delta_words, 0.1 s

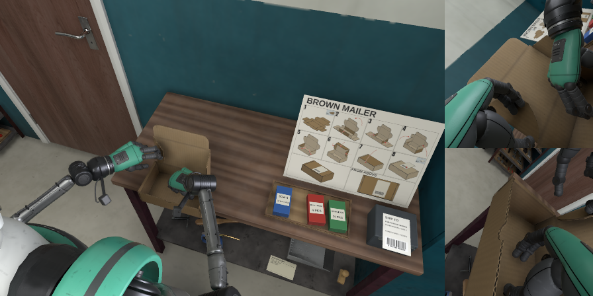R -139 938 531, 8 98 16, -82 -2 58, 42, tips 15 19 124, 24 74 125, 7 76 126, -10 40 66, -22 39 60. L -239 834 592, 42 77 48, -77 59 -27, 43, tips 15 -18 124, 24 -78 125, 6 -73 125, -10 -40 66, -21 -39 59. Base. Camera 1737, -1 79 61, 100 1 0

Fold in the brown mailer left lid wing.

R right 2 down 14 near 2 tipnear 1 tipright 1 open 4t500499500i502507501m500501500r500500500l500500500 L right 23 down 8 away 6 tipaway 2 ccw 6 tipleft 2 open 1t500500500i500502500m501496500r500500500l500500500 B500500500
